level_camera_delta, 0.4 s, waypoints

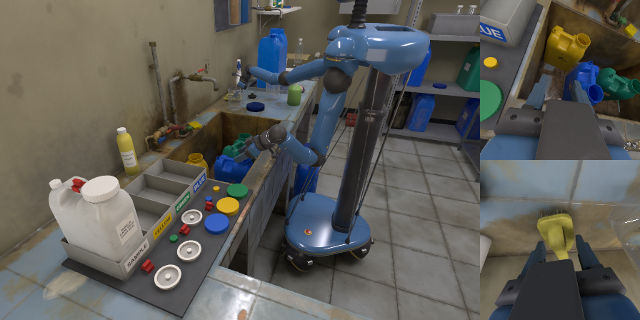R -45 668 1990, -50 87 5, -10 0 -100, 60. L -9 620 1021, -68 65 34, 32 -15 93, 50. Base. Camera 1039, -1 53 85, 100 1 0

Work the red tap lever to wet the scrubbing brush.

R500499500500500500446 B500500500
